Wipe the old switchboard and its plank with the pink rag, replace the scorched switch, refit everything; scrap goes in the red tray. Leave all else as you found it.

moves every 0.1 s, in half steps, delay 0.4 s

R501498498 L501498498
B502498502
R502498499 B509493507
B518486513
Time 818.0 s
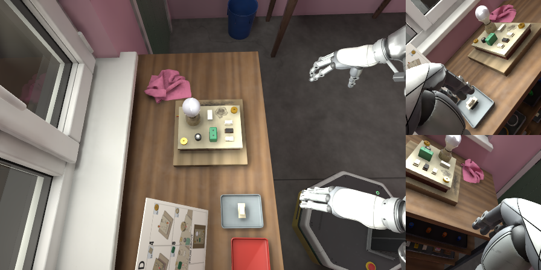C568 R602668364500600500406500533104t509490633i525612635m507613635r489613631e689677353 L579663267500600500594500467104t509510633i525388635m506387635r489387631e638680217

B526480519
L498502507 B534474525
B540469530
B546466534
B550463537
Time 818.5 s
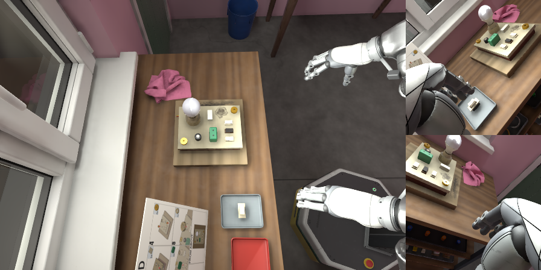C568 R596668366500600500405500531104t509490633i525612635m507613635r489613631e684677357 L576663268500600500595500469104t509510633i525388635m506387635r489387631e637680220

B553461539
B553460539
B552461539
B550463537
B546466534
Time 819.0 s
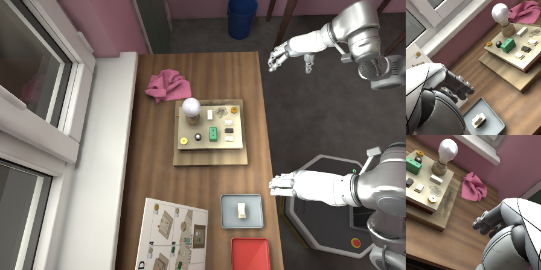C568 R566668377500600500402500519104t509490633i525612635m507613635r489613631e657677377 L558663278500600500598500481104t509510633i525388635m506387635r489387631e626680236

B541469530
B534474526
B527480520
B518486514
B509492507
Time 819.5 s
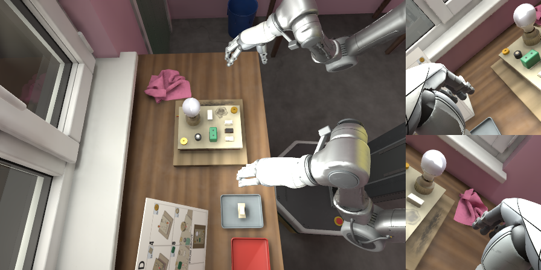C568 R529669385500600500400500504104t509490633i525612635m507613635r489613631e615677400 L536663286500600500600500496104t509510633i525388635m506387635r489387631e607680255

hold
hold
hold
hold
hold
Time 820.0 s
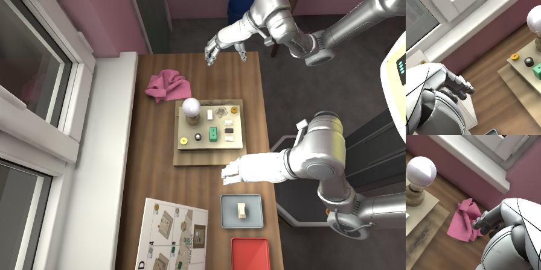C568 R518669386500600500400500499104t509490633i525612635m507613635r489613631e603677405 L529663287500600500600500501104t509510633i525388635m506387635r489387631e602680260

hold
R504496499
Re492506500 Le498508530
Le504514563
Le505512576
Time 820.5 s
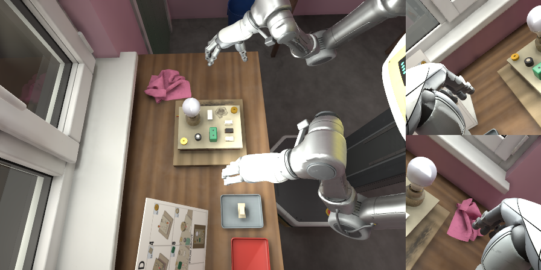C568 R518669386500600500400500500104t509490633i525612635m507613635r489613631e603677405 L529663287500600500600500501104t509510633i525388635m506387635r489387631e602680260

Le503506562
R502500499 Le501502539
hold
hold
hold
